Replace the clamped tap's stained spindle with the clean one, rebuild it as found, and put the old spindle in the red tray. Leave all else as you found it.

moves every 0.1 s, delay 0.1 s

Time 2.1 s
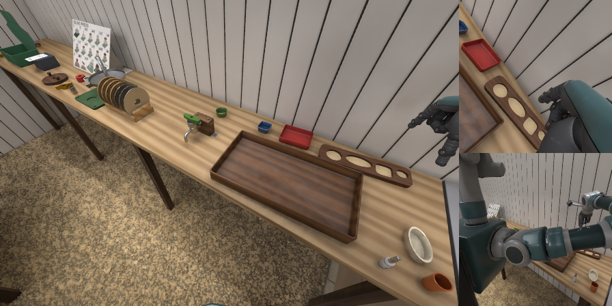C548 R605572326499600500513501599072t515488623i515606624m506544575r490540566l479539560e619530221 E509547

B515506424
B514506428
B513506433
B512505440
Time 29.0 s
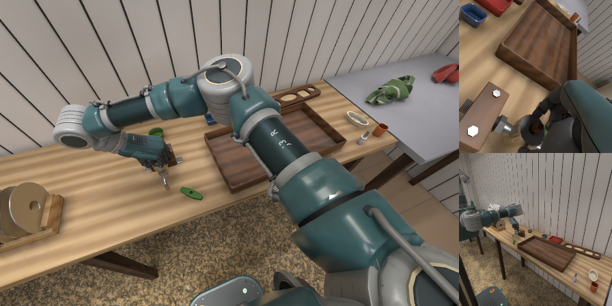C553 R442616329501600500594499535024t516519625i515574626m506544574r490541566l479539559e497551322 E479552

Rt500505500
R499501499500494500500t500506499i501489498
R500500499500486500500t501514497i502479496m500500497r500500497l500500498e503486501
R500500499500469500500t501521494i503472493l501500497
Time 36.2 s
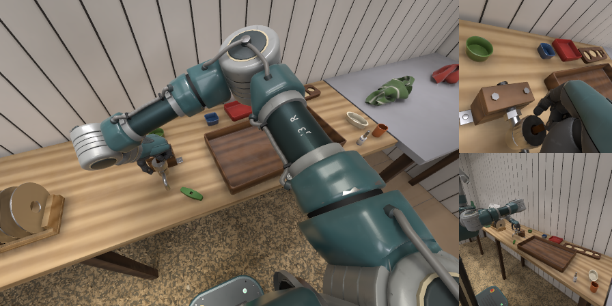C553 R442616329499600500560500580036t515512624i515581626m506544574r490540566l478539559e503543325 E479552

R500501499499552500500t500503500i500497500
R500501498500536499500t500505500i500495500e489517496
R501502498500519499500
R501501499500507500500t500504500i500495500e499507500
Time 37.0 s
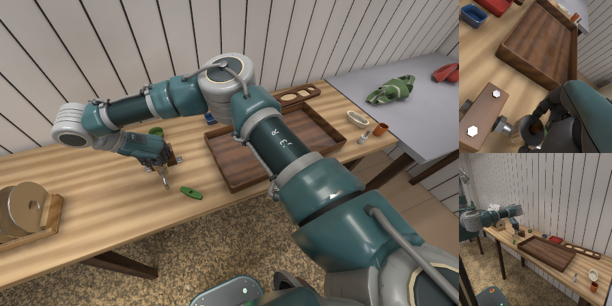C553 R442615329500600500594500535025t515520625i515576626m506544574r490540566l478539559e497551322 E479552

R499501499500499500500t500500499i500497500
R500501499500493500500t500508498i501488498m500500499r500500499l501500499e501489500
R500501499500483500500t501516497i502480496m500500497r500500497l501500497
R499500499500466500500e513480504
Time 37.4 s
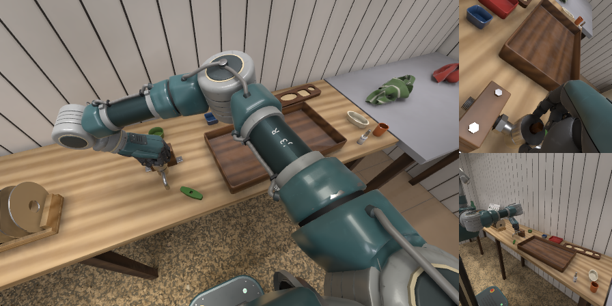C553 R442616329500600500589500546022t515522624i515574626m506544573r490540565l479539558e498549323 E479552

R499500499500452500500t501516497m500500497r500500497l501501497
R498500499501446500500t501516496i502480495m500500497r500500497l501501497e528475508
R498500499501444500500t502519495i503478494m500500497
R498500499500444500500t502520495i503477494m500500497r500500497l500500498e538478508
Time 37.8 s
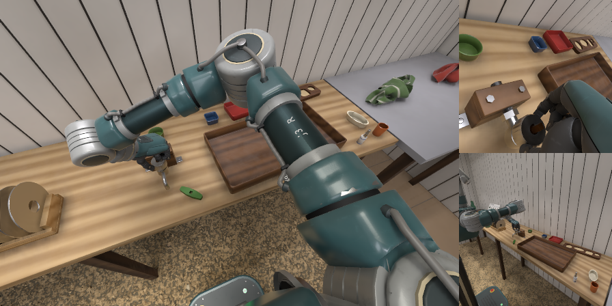C553 R442616329500600500534500594022t514522624i514574625m506544569r490540561l479540554e508541326 E479552

R497500499500444500500t503521494i504475493m500500497r500501497l500500498
R497500499500445500500i504476494m500500497e546486506
R497500499500445500500t504522494m500500497r500501498l500501498
R498500499500444500500m500500497r500501498e549492502
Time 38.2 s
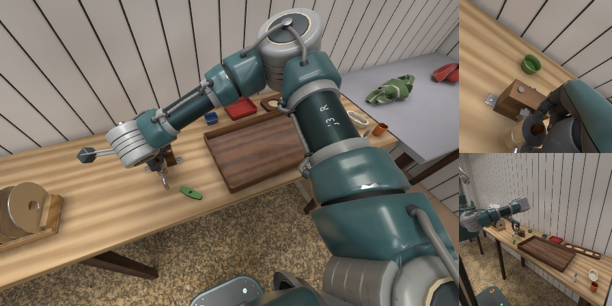C553 R441616329501600500455501589022t513521624i514573625m506544565r490541558l479540552e526537329 E479552

R498500498500446500500
R498501498500454501500e530490497
R498501498500463501500t504520495i503481495m500501499r499501499l500501499
R498501497499467500500t504523494i503479494
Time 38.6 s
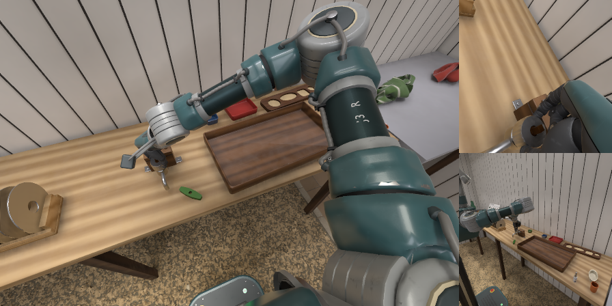C553 R441615329501600501409501541022t514521624i514572625m506544563r490542556l478541551e538534329 E479552

R498501498499469500500t504524494r500502499l500501500
R498501498499471500500
R498501498500473500500t504524494r500501500e506510502
R498501497499473500500
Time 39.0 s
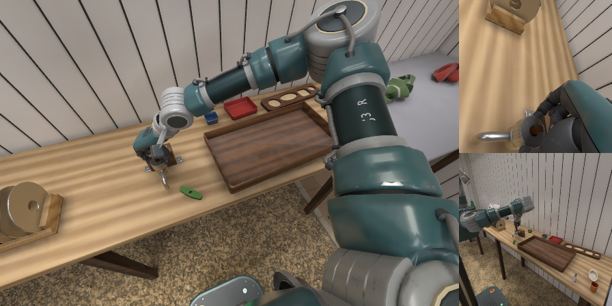C553 R441615329501600501400501499023t515520624i514572625m506545563r490543556l478542551e540535329 E479552

R498501497499470500500
R498501497499465500500
R499501497499461500500e489532504
R499501497498454499500
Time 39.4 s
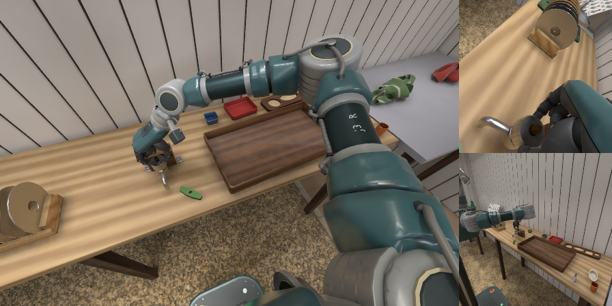C553 R441615329500600502412501452023t516520624i514572625m506545563r490543556l478542551e539550331 E479552

R500502497498448499500e463519501
R500502497498445499500
R500501497499444499500t500525493
R500501497499443498500e444501490
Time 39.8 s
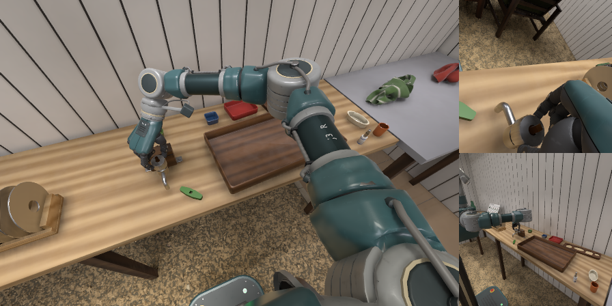C553 R441615329499600501470501405023t517521624i514572625m506545563r490543556l478542551e522557330 E479552

R500501497499443498500
R500501497499444498500e448492484
R501501497499445498500t499520495i503481496
R500501497500458498500t499508499i501492499
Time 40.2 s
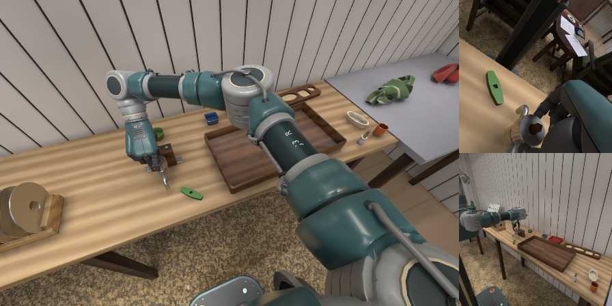C553 R442616329499600500549501413022t516521624i514573625m506545563r490543556l478542551e502557325 E479552

R500501498500475498500t500499500i500501500
R501501498500489498500
Rt500498500i500501500
Rt500498500i500502500
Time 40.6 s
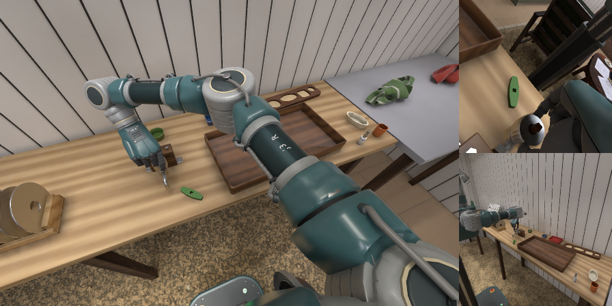C553 R442616329500600500568500426026t516519624i514575625m506545563r490543556l478542551e498557323 E479552

R500500499500500500500t500495500i500504500m500500501
Rt500493500i501507500m500499505r500500503l500500503
Rt499494500i501505500m500498507r500498506l501498505
Rm500498508r500496505l501497504
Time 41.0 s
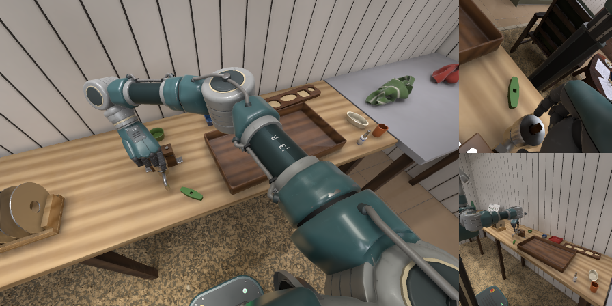C553 R442616329500600500568500426034t516513624i514581625m506544567r490543559l478541554e498557323 E479552

R500501498t499499500m500500506r500498505l501498504
R500501498500506500500m500501504r500499504l500500503
R500501499500513500500r500501503l500500503
R501501500500528500500r500500502e515497507
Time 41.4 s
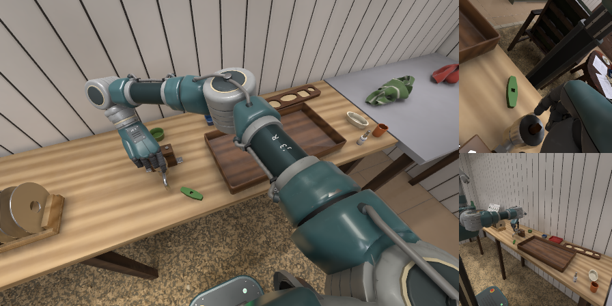C553 R442616329500600500561500421036t515512624i515582625m506544573r490540565l478540558e499558323 E479552

R500501499500544500500m500500501
R501500499500554501500e542499516
R501500499500556501500
R501500499500556501500e555494512
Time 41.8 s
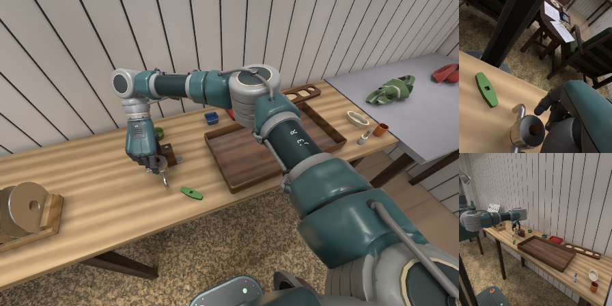C553 R442616329501600501494501400036t515512624i515582625m506544574r490540566l478539559e515558329 E479552

R499501499500556501500
R499500499500556501500e553487505
R499501498500556501500
R498500497500551501500e535473499
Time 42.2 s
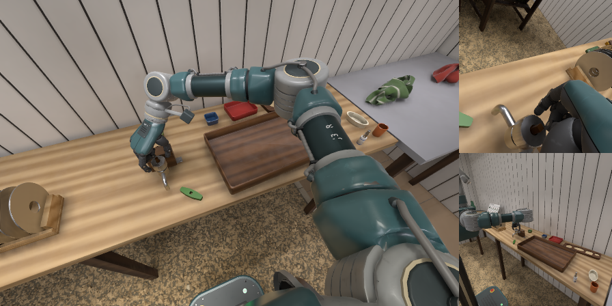C553 R442616329501600500424501435036t515512624i515582625m506544574r490540566l478539559e536554331 E479552

R498499497501544501500e522459496
R498500498501539501500
R498500498500533501500e500454492
R498500498500527501500
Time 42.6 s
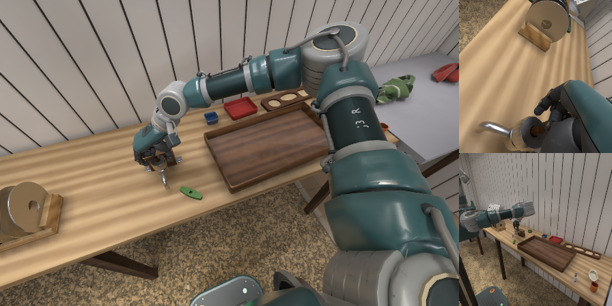C553 R441615329501600500401501488036t515512624i515582625m506544574r490540566l478539559e540537330 E479552

R499500498500523501500
R499501498500523500500e486464489
R500501498500524500500e494482494
R499501497500528500500e506508503
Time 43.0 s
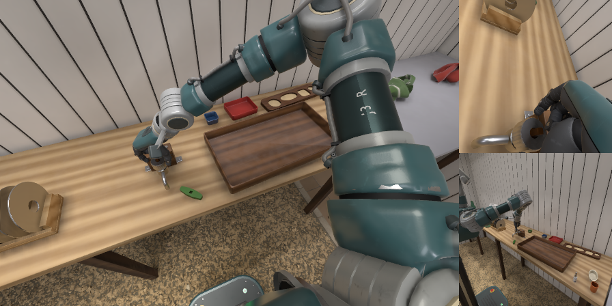C553 R441615329501600500402501521036t515512624i515582625m506544574r490540566l478539559e535525326 E479552

R500501498500533500500e511527509
R500501500501536501500e503528508
R499501500501542501500
R498501499500550500500
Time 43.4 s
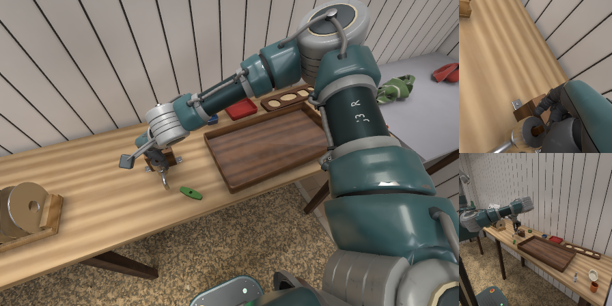C553 R441615329500600500426500567036t515512624i515582625m506544574r490540566l478539559e535536330 E479552

R498500498500554500500e457498497
R499501498501556500500
R499501498501556500500e452500492
R500502499500556500500
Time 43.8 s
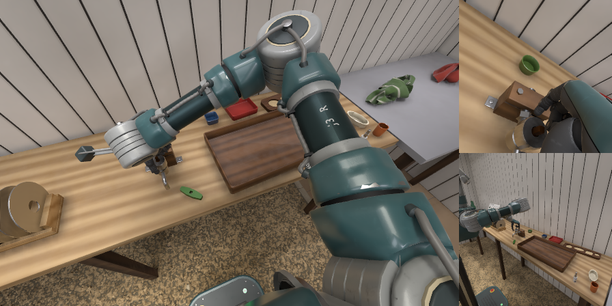C553 R441615329499600500497500600036t515512624i515582625m506544574r490540566l478539559e516539328 E479552

R500501499499556499500e457502488
R501501498499556499500
R500500498500556500500
R500501498500555500500t500502500i500498500
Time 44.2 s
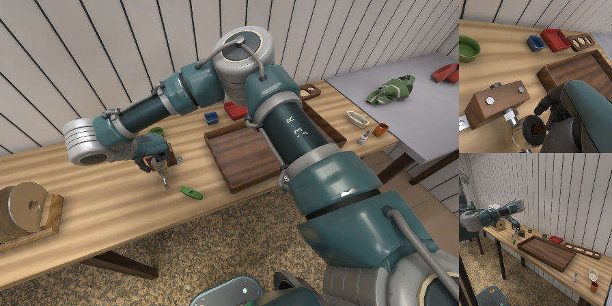C553 R442615329500600500571500570036t515512624i515582625m506544574r490540566l478539559e501544324 E479552

R500501499500541499500t500505500i500495500
R500501499500524499500i500495500e493510497
R501501499500510500500t500504500i500495500
Rt500504500i500495500
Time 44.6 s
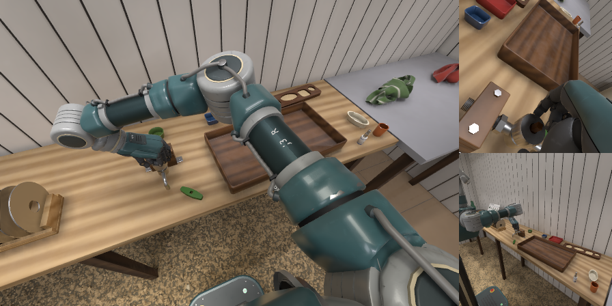C553 R442615329501600500594499535029t515516624i515577625m506544574r490540566l478539559e497551322 E479552

Rt500504500i500495500
Rt500504500i500501500
Rt500504500
Rt500504500
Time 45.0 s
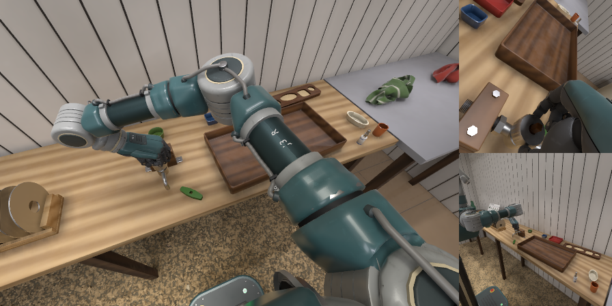C553 R442615329500600500594500535024t515521624i515576625m506544574r490540566l478539559e497551322 E479552

R499501499500495500500
R500500499500487500500t500505499i501493499e504487501
R500500499500471500500t501513497i502484497m500500497r500500497l501500498
R500500499500456500500t501521494i503476495e519477506
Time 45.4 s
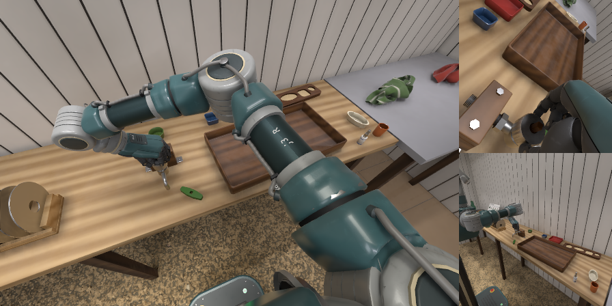C553 R442615329500600500584500554021t516523624i515575625m506544574r490540565l479539559e499548323 E479552

R499500499500447500500m500500497r500500497l501500497
R498499499501445500500t501521494i503477494m500500497r500500497e532474508
R498499499500444500500m500500497l500500498
R498499499500444500500m500500497r500500497l500500498
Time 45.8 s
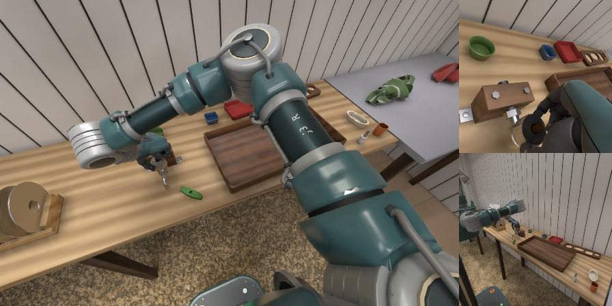C553 R442615329501600500520500598020t514524624i515574625m506544569r490540561l479539555e511540327 E479552

R498499499500445500500t503521494m500500497l500501498e547485507
R497499499500445500500i503478495m500500497r500501497l500501498
R497499499500444500500e550492503
R497499499500445500500t504522494m500500497r500501498l500501498e545491500
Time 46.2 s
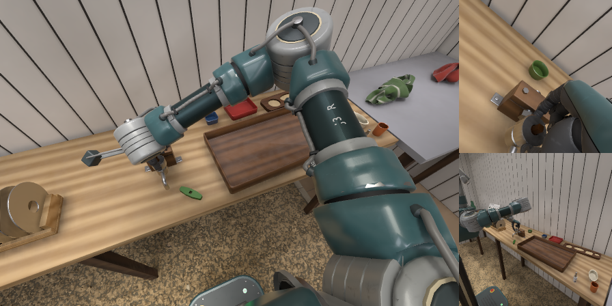C553 R441615329501600500443501582021t513523624i514573625m507544566r490541558l479540553e530537330 E479552

R497499499500452500500
R497499498499460501500e523490497
R497500498499464501500i503480495m500501499r499501499l500501499
R497500498499467500500
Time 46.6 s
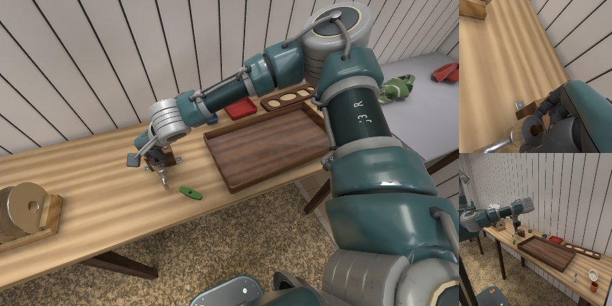C553 R441615329501600500405501532021t514522624i514572625m507544563r490541557l478541551e539535329 E479552

R497499498499471500500e504494498
R497499498499472500500r500501499
R497500498499473500500
R498500497499470500500
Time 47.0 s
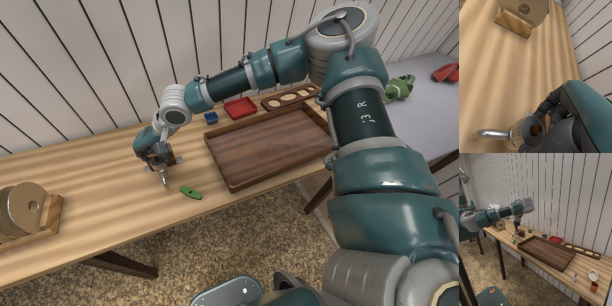C553 R441615329501600501400501491022t516521624i514572625m507545563r490542556l478542551e541539330 E479552

R498499497499465500500e497534505
R498500497498461500500
R498500497498455499500e477524502
R499499497498449499500
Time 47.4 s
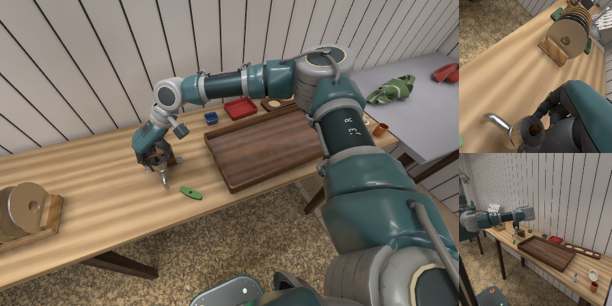C553 R441614329500600502421501439022t517521624i514572625m507545563r490543556l478542551e537552331 E479552

R499499497498445499500t500525493e451511499
R499499497498444499500
R499499497499444499500e444499491
R499499497499444499500
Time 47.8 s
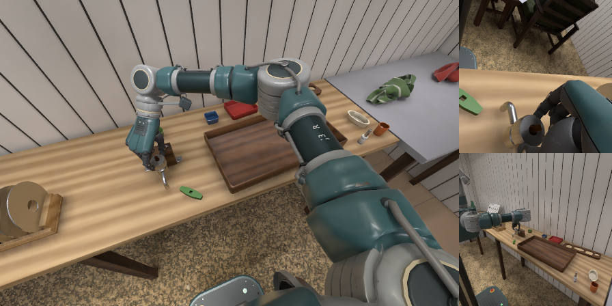C553 R442614329499600501499501400021t516522624i514573625m507545563r490543556l478542551e517557329 E479552

R499499497499444498500
R500500496499444497500e452492483
R500499497499456498500e466489487
R500499497499474498500
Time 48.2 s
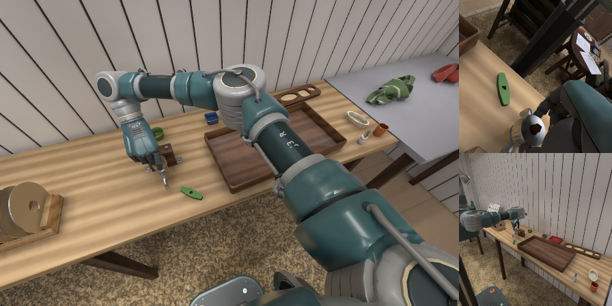C553 R442614329499600500560501420021t516523624i514573625m507545563r490543556l478542551e500555324 E479552

R500499498500489499500
R500500498500496499500
hold
R500501498
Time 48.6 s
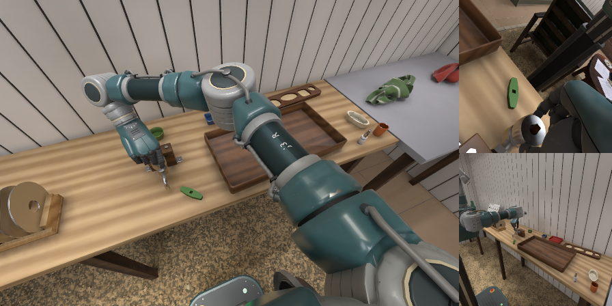C553 R442614329500600500568500427021t515523624i514573625m507545563r490543556l478542551e498555323 E479552

hold
R500499498
R500496498
R500491499
R500486499
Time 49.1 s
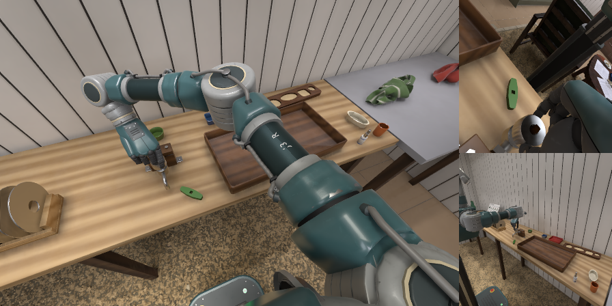C553 R442613329500600500568500426021t515523624i514573625m507545563r490543556l478542551e498554323 E479552

R500481499
R500477498
R498473497500501500500e498475497
R496469495500503500500e496468495
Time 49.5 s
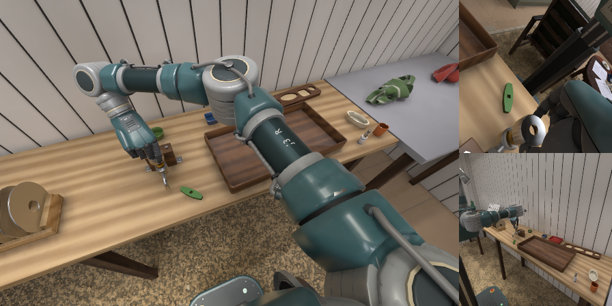C553 R442604329500600500568500426021t515523624i514573625m507545563r490543556l478542551e498549323 E479552

R490473492500509500500e494473493
R484484487500515500500e493488494
R481505484500520500500e496507498
R481527484500524500500e499522502
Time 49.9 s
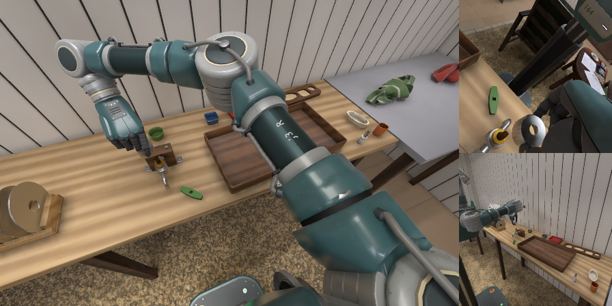C553 R437595325500600500555500417021t515523624i514573625m507545563r490543556l478542551e496544321 E479552

R482542485500526500500e502526503
R482547486500526500500e502524502
R482548485500525501500e503524502
R483548485501525501500e507522502
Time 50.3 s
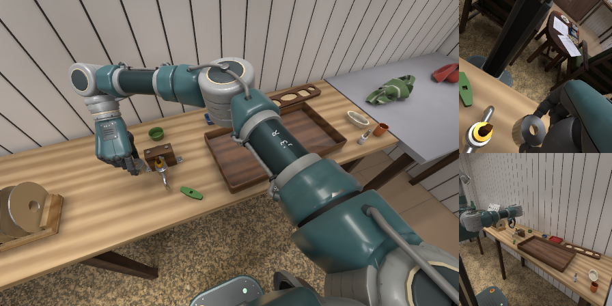C553 R429612319501600500521499402021t515523624i514573625m507545563r490543556l478542551e497557322 E479552

R486546488501525501500e507521503
R490543491500523501500e509518503
R494535495500518501500
R498526497501512500500
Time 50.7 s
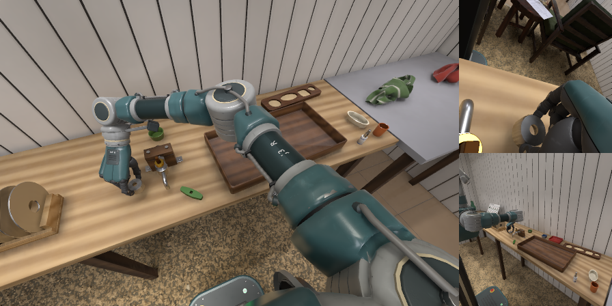C553 R424630314501600500486500401021t515523624i514573625m507545563r490543556l478542551e500566323 E479552

R500516498501506500500
R500509499500502501500t501521495i503481496
Rt500510498i501491499
Rt500499500i500501500
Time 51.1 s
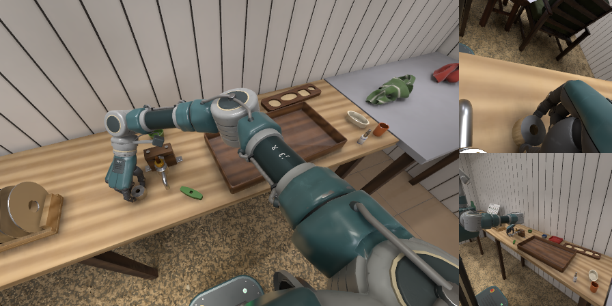C553 R423636314500600500478500402021t515523624i515573625m507545563r490543556l478542551e501568323 E479552

hold
Rt500498500i500501500
Rt500498500i500502500
Rt500496500i500504500
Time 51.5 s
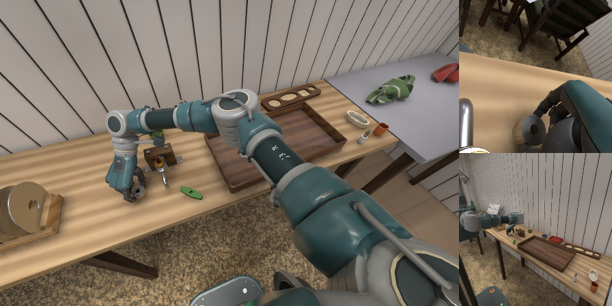C553 R424636314500600500478500402025t515520624i514575625m507545563r490543556l478542551e501568323 E479552

Rt500491500i500508500m500499505r500500503l500498504
Rt500493500i500505500m500498507r500499503l500499503
Rm500498508r500498507l501498506
Rm500500506r500499504l501500503
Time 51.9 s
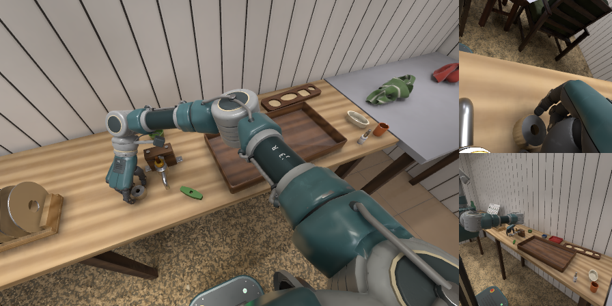C553 R424636314500600500478500402035t515513624i514582625m507543569r490542559l478541554e501568323 E479552

R500498499500502500500m500501504l500500503
R500495499500505500500i501500500r500500502l500500502
R500487499500509500500
R500479499500514500500m500500501r500500502
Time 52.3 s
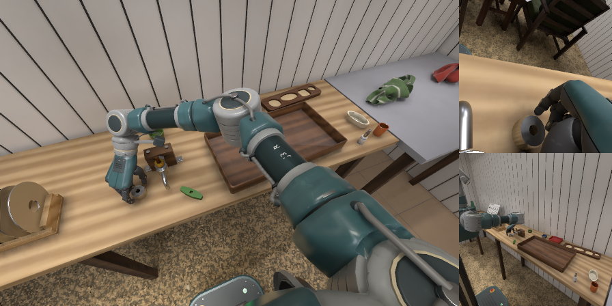C553 R424634314500600500474500404036t515512624i515582625m506544574r490541563l478540558e504567324 E479552

R501469500501518500500r500500502l501500501e522474511
R502462501501520500500t500501500i500499500r500499502l501499501e525466510
R505456503500521500500t500505500i500495500
R508454506500521501500
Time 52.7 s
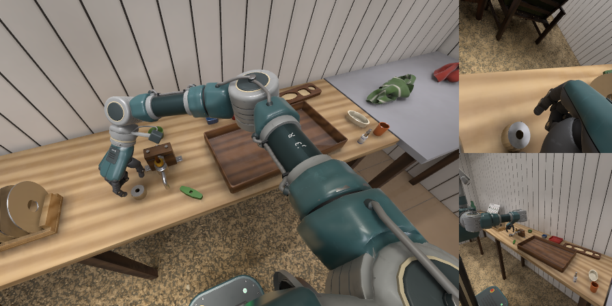C553 R424621315500600501449501414035t515512624i515582625m506544574r490540566l479539559e514557329 E479552

R515460510500520500500t500504500i500495500e533466505
R521466515500520500500t500504500i500495500e537467503
R527479520499520500500e539478502
R531490523499518500500t500501500i500499500e542484500
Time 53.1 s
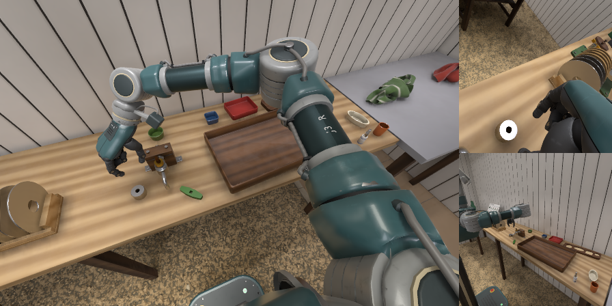C553 R431604321500600500426500433026t515518624i515575625m506544574r490540566l479539559e530544331 E479552

R527499520500514500500t501507499i501492499m500500499r500500499l500500499
R518500514501510500500t500502500i500499500m499500500r500501500l500500501
R508501506t500507499i500493499m500500499r500500499l500500499
Rt499498500i499503500m500500501r500500501l500500501
